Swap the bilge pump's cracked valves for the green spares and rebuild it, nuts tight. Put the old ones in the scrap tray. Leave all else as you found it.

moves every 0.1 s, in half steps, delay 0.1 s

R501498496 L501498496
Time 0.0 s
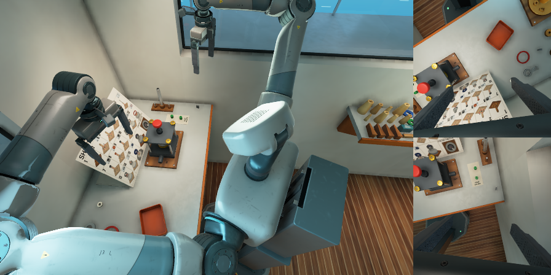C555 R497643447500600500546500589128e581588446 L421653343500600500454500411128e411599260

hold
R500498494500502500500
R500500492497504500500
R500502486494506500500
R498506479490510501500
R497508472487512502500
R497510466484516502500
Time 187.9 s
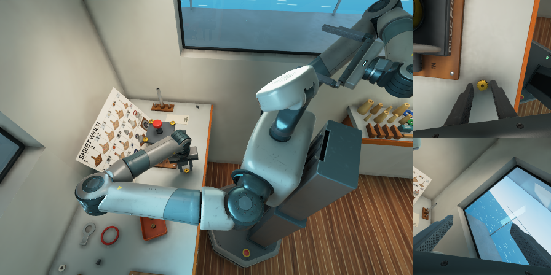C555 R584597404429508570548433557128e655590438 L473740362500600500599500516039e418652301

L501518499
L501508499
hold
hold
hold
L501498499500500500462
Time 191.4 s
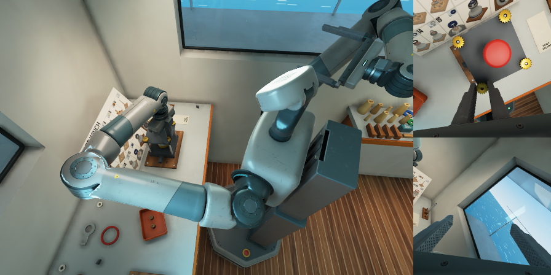C555 R584597404429508570548433557128e655590438 L454700382500600500542500591025e423624303

L500512497500532500500e499506501
L501516499500544500500e497512503
L501514499500550500500
L501512499501550501500
L501510499501550501500
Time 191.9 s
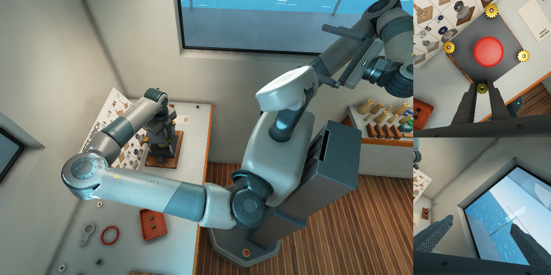C555 R584597404429508570548433557128e655590438 L454702382500600500564500577025e423626304

L500506497501536501500
hold
L500502497500508500500
hold
hold
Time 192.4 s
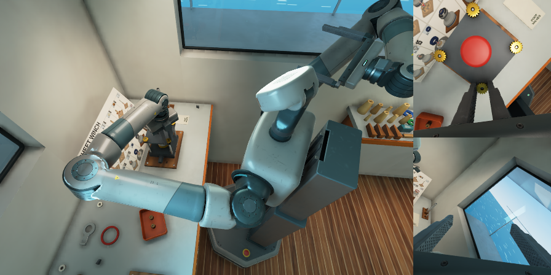C555 R584597404429508570548433557128e655590438 L454703382500600500575500566025e422628304

hold
L500498497
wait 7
L500498497500500500511
hold
hold
L508498491
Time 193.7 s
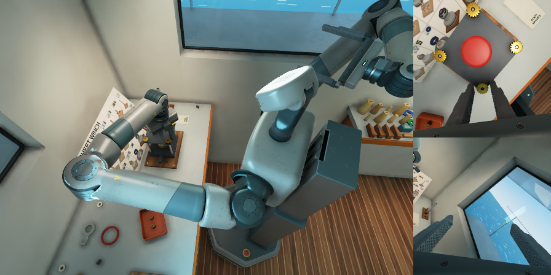C555 R584597404429508570548433557128e655590438 L454703382500600500575500566036e422628304

L520500480
L528500472
L531500466500500500494
L527498470
L518498479500500500469
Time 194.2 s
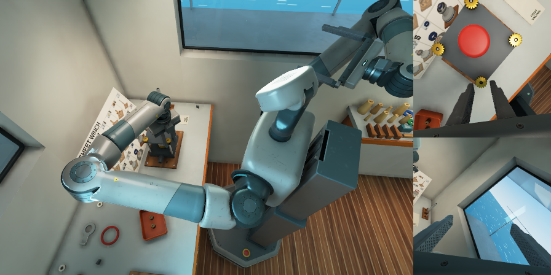C555 R584597404429508570548433557128e655590438 L457703379500600500575500566031e422627302

L508498489
L501498496
L496500504
L492500509
L480500506
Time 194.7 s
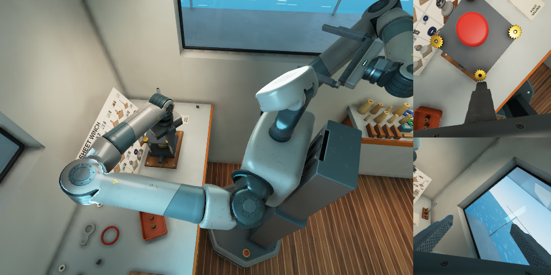C555 R584597404429508570548433557128e655590438 L459703377500600500575500566000e422627301

L465498499
L452498503
L444500517
L449500540
L464500562
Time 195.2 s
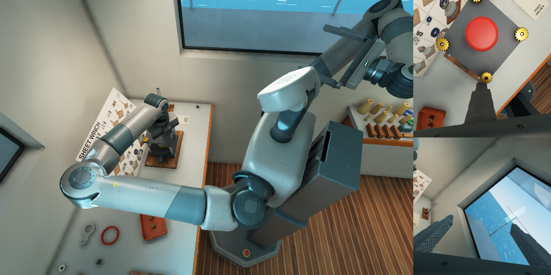C555 R585597403429507570548433557128e655590438 L453703376501600498575500566000e422629299

L498500568
L530500561
L555500541
L569500507
L561498473e501490496
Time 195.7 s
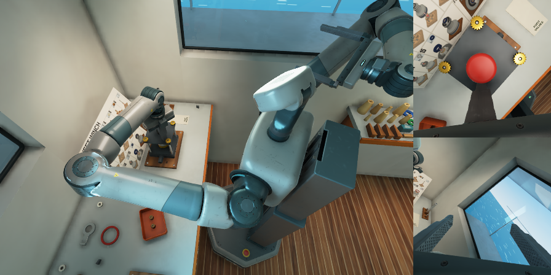C555 R583597404429508570548433557128e655590438 L450703387499600500575501566000e422629308

L549500447
L519500435
L488500438
L459500451
L438500472
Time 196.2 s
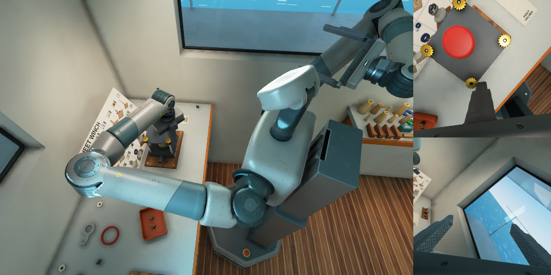C555 R585597404429507570548433557128e656589437 L460703382501600501576498565000e422628304

L435500503
L441500534
L459500555
L493500564
L526500554
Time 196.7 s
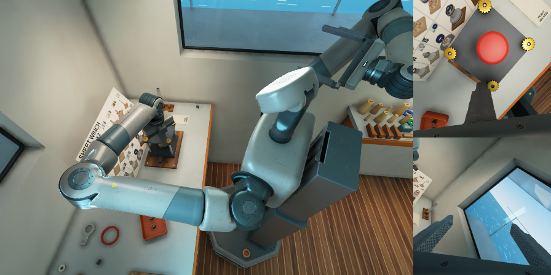C555 R583597403429508570548433557128e655590438 L448704380501600499575500566000e421629302

L554500542
L568500514
L565500483
L551500454
L526500433e497494463
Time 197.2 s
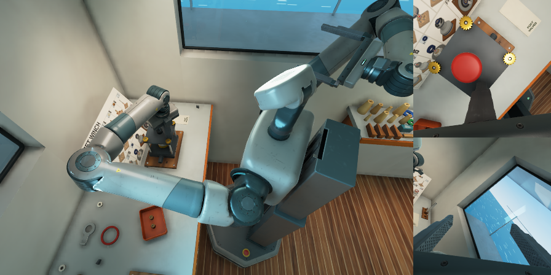C555 R584598405429508570548433557128e656590438 L457704388499600501576500565000e423628308

L507500436
L497500441
L490500453
hold
hold
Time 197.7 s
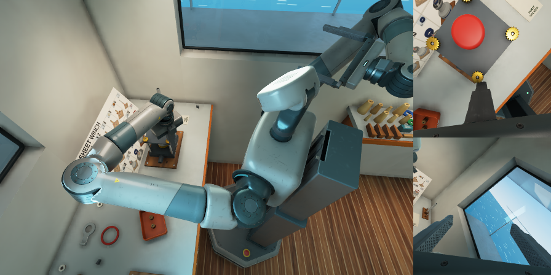C555 R584597403429508570548433557128e655590438 L459704377501600501575499566000e422628300

hold
hold
hold
L500498497500500500536
hold
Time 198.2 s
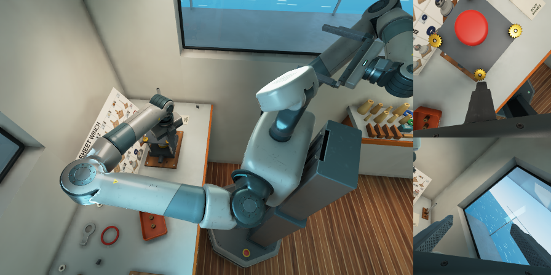C555 R584597404429508570548433557128e655590438 L459704377500600500575500566000e422628301

hold
hold
hold
L493500507
L482500521
L473500530
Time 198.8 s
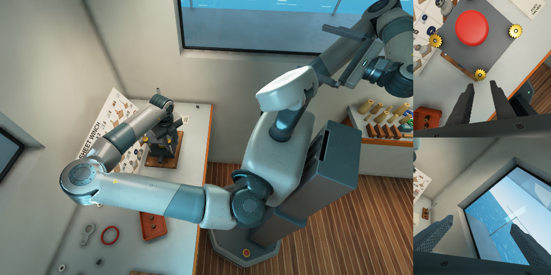C555 R584597404429508570548433557128e655590438 L459704377500600500575500566036e422628301

L472498531
L479498524
hold
L496498504
hold
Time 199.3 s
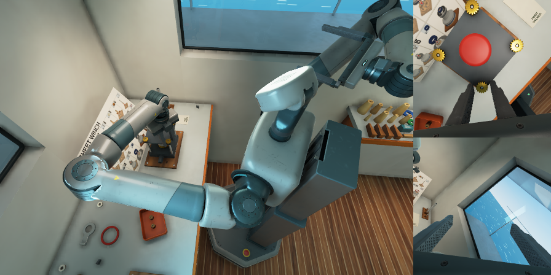C555 R584597404429508570548433557128e655590438 L454704382500600500575500566036e422629304

L500498497500500500464
hold
hold
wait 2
L501498499500528500500
L501498499501574501500
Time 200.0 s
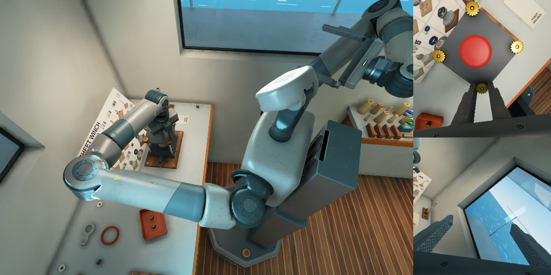C555 R584597404429508570548433557128e655590438 L454704382500600500575500566025e422629304

L501498499501616501500e496520501
L501498499501642501500
L501498499500652500500
L501498499500656500500e494524500
L501498499500646500500
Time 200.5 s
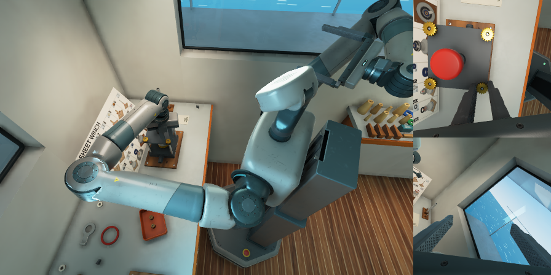C555 R584597404429508570548433557128e655590438 L454704382500600500600500504025e421632304

L501498499500630500500
L501498499500614500500
L501498499500496500500
hold
hold
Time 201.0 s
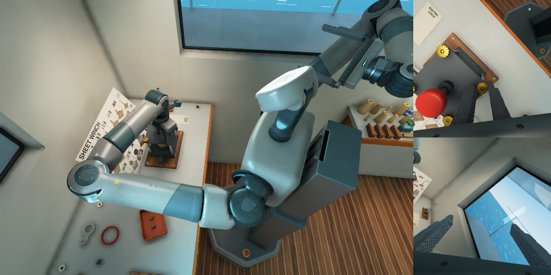C555 R584597404429508570548433557128e655590438 L454704382500600500573500432025e420636305

hold
hold
L500498497501494501514
hold
hold
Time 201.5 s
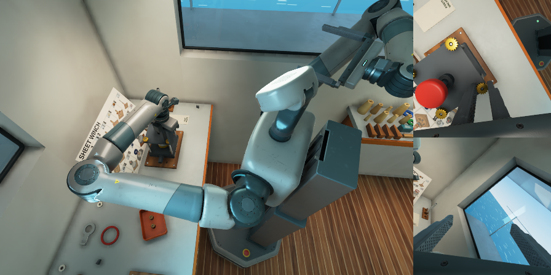C555 R584597404429508570548433557128e655590438 L454704382500600500587500450039e421635304

hold
hold
hold
L501480499
L503460497501504499500
L508434497501516499500
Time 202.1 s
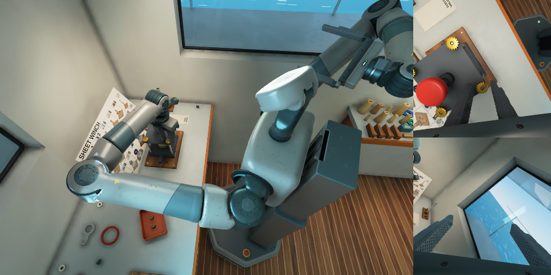C555 R584597404429508570548433557128e655590438 L454703382500600500587500451039e421635304

L517416494499532499500e510452499
L530408493500544500500e514444506
L540404491500550500522
L551408491500550500500
L556410488500552500500
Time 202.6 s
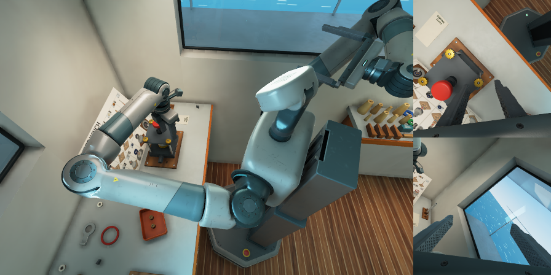C555 R584597404429508570548433557128e655590438 L458687382500600501574500432061e422627304

L561412487500552500500
L562416485500552500500
L558424487500552500500
L549438490500548500500
L535458493499536499500
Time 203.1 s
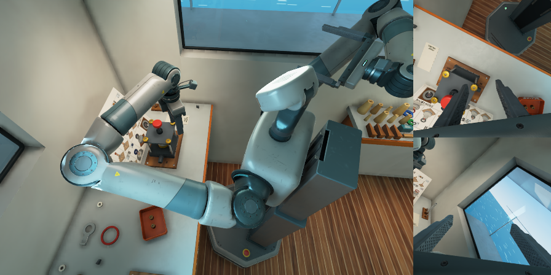C555 R584597404429508570548433557128e655590438 L469671380500600501546501411061e426618307

hold
L508490497
hold
hold
hold
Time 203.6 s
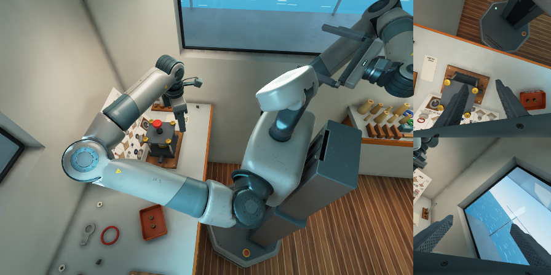C555 R584597404429508570548433557128e655590438 L473667379501600500535500406061e427616310

hold
hold
hold
hold
hold
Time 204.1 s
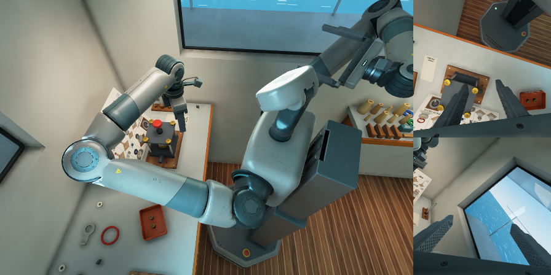C555 R584597404429508570548433557128e655590438 L473667379501600500535500406061e427616310

hold
hold
hold
hold
hold
